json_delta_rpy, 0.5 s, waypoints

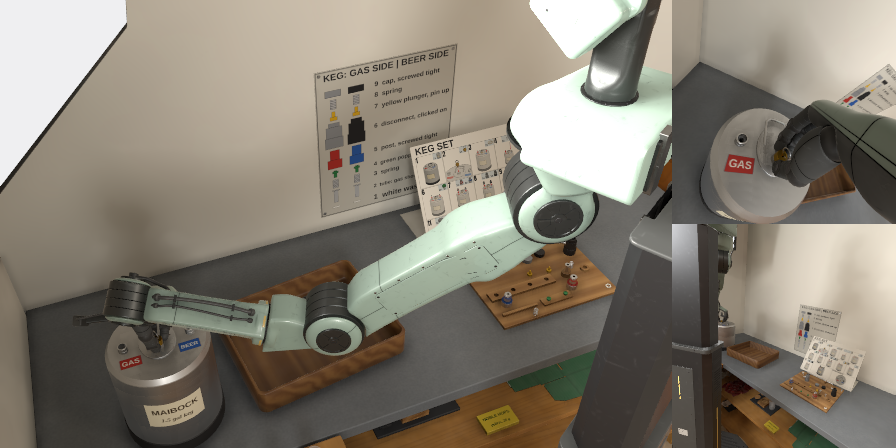R 681 332 1031, 0 0 -100, 64 -77 0, 13, tips 19 38 148, 31 70 149, 8 69 149, -13 51 68. Base. Camera -234 819 2115, 51 -58 -64, -76 -64 -3

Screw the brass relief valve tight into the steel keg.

{"arm": {"position": {"x": 0.9, "y": 0.1, "z": 0.8}, "rotation": {"roll": 0.0, "pitch": 0.2, "yaw": -15.5}, "grip": 0.13, "thumb": {"thumb_x": -0.3, "thumb_y": -1.1, "thumb_z": 0.0}, "index": {"index_x": -0.1, "index_y": 1.1, "index_z": 0.0}, "middle": {"middle_x": 0.0, "middle_y": 1.2, "middle_z": 0.0}, "ring": {"ring_x": 0.0, "ring_y": -0.5, "ring_z": 0.4}}, "base": {"forward": 0.2, "left": 0.0, "turn_left": 0.0}}
